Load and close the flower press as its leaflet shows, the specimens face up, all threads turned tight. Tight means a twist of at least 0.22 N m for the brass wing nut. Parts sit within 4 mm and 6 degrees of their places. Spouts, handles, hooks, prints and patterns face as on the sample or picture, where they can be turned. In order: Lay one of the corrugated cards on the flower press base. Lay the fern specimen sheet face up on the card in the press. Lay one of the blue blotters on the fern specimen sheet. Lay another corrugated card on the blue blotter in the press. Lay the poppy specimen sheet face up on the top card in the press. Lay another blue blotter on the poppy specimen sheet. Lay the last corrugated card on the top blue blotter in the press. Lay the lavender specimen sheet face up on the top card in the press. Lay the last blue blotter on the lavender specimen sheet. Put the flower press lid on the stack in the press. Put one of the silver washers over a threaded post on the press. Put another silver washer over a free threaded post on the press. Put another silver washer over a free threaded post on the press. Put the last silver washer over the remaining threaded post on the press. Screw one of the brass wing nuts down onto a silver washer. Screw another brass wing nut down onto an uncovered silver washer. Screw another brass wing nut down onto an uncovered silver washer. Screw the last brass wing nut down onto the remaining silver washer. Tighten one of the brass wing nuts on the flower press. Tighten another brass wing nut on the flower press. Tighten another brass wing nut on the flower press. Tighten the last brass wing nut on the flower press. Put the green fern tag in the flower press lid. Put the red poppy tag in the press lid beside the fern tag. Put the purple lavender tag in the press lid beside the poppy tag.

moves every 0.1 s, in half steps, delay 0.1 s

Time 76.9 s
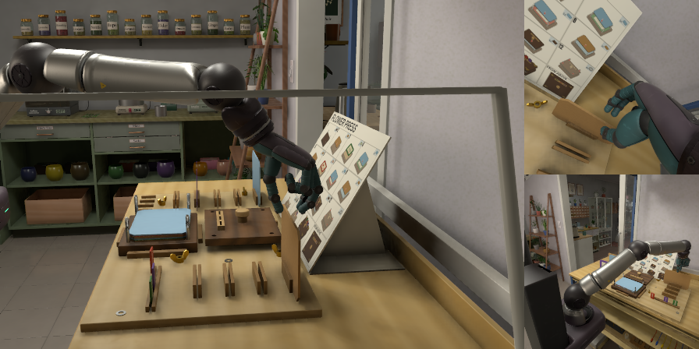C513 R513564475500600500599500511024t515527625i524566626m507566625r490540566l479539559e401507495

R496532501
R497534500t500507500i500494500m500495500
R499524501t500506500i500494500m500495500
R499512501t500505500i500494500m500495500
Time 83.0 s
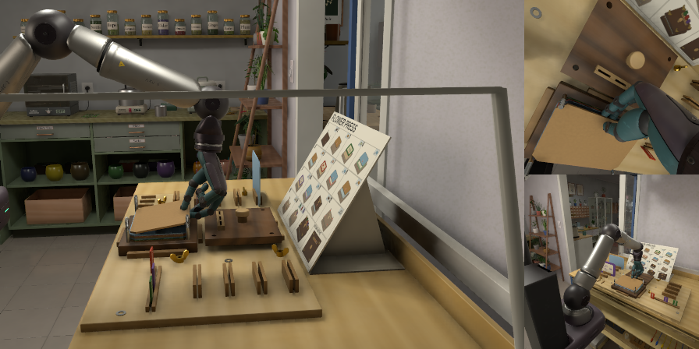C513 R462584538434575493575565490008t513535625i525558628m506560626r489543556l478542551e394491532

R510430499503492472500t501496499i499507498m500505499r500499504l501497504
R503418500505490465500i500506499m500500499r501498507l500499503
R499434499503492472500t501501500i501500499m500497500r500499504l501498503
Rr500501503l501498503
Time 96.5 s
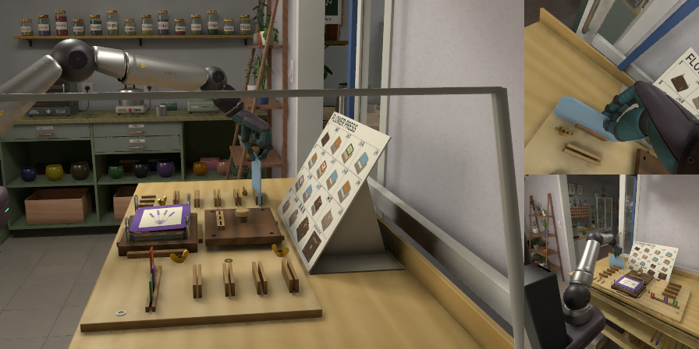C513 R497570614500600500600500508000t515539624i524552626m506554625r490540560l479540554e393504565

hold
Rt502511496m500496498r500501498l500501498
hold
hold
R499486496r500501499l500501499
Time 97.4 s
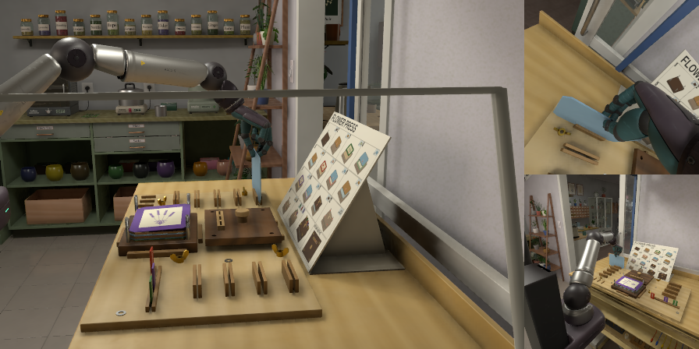C513 R497565613500600500600500508000t515539624i524552626m506554625r490542556l478542551e392502564

R469420438500502514500
R448436408498500524500
R431454384496500531500
R418468368495500535500
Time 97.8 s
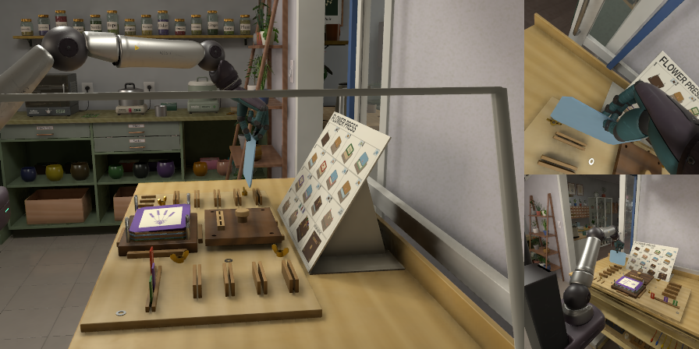C513 R492553602492600499599508507000t515540624i524552626m506554625r490542556l478542551e389493555

R413474359495500538500
R410480356495500541500
R410484354493500542500
R413494351495500544500
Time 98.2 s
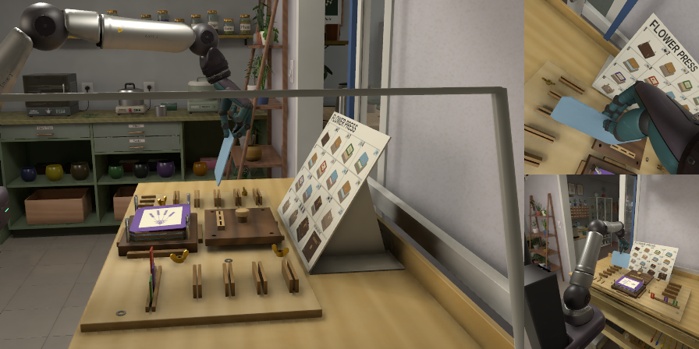C513 R478549579471596496595529506000t515540624i524552626m506554625r490542556l478542551e383483543

R417504350495498541500
R424518348495498541500
R428530353495500541500
R435540371495500538500
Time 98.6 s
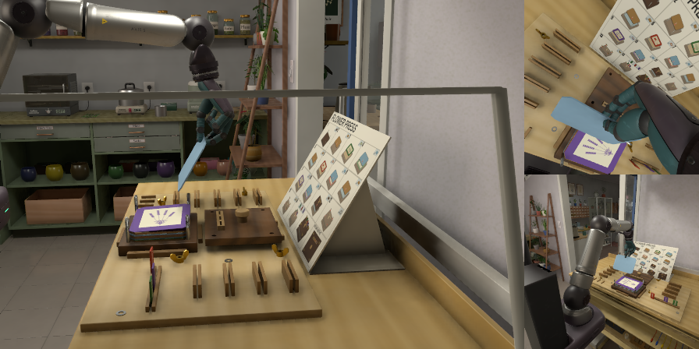C513 R464550555450586492586550506000t515540624i524552626m506554625r490542556l478542551e381480534

R443546394495500532500i498493498r499501500
R456544428498500524500
R470538457498500516500
R482524478
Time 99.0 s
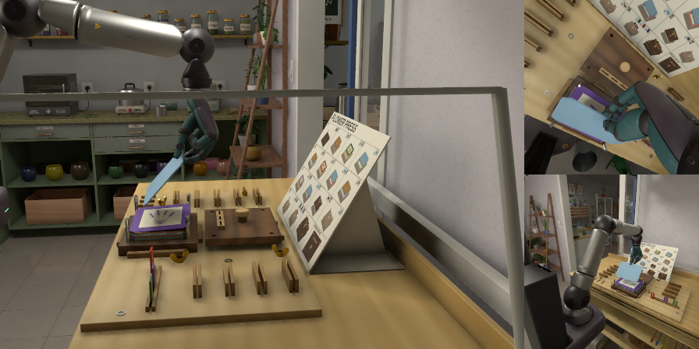C513 R456557538436576491576564504000t515539624i524552626m506554625r490543556l478542551e382480530

R490512490498500504500
R496502496
hold
hold
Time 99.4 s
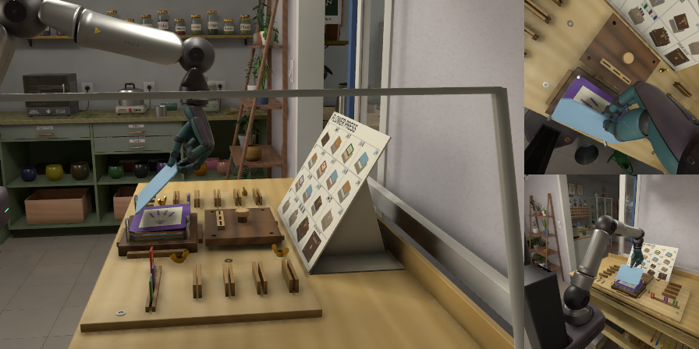C513 R454559537434574490574567504000t515539624i524552626m506554625r490543556l478542551e382480529

hold
hold
R499500499
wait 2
R496508498500502500500
R492518497500504500500
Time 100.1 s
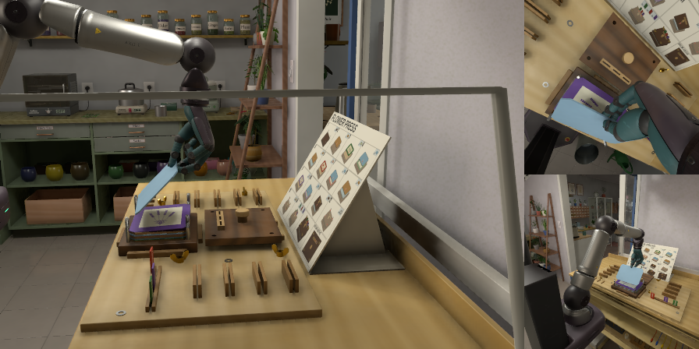C513 R454559537434574490574567503000t515539624i524552626m506554625r490543556l478542551e382480529

R489532497503506500500
R490544496503508500500
R497552497
R507558499
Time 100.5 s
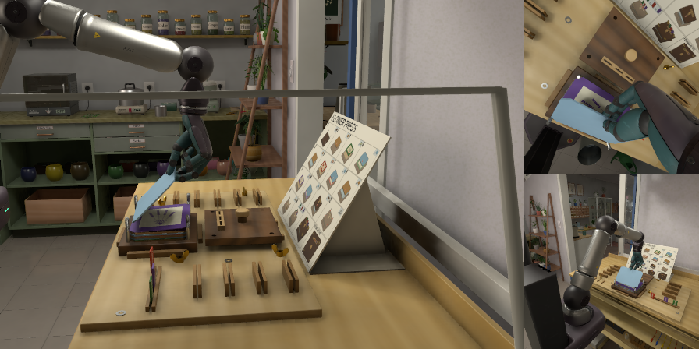C513 R453566536433574493574567501000t515539624i524552626m506554625r490543556l478542551e383481529

R518560499
R525564501
R527564502
R523560501
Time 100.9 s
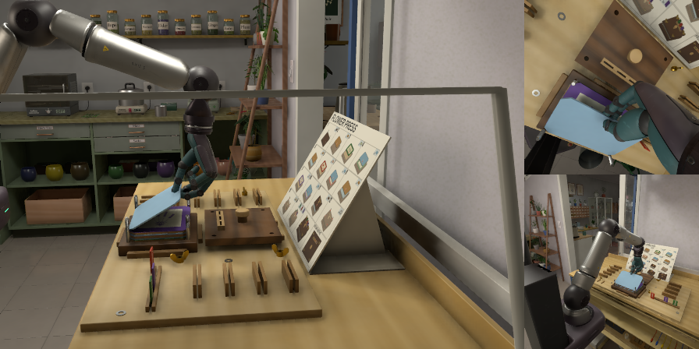C513 R457576537433574494574567501000t515540624i524553626m506554625r490543556l478542551e389486530

R514548500
R508532500t502510497i497492496
R503516500
hold
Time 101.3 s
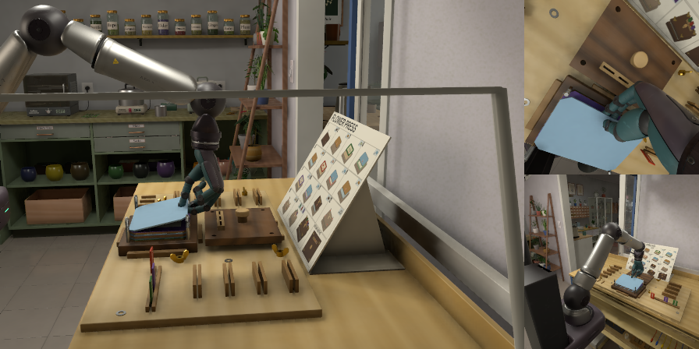C513 R459583537433574494574567501000t515540624i524554626m506555626r490543556l478542551e393489530

hold
R499500499
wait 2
Rt501505498i499495498m500497498
R500498500t499500500i500499500m500499500
R508498500t500498500i500502500m500502500
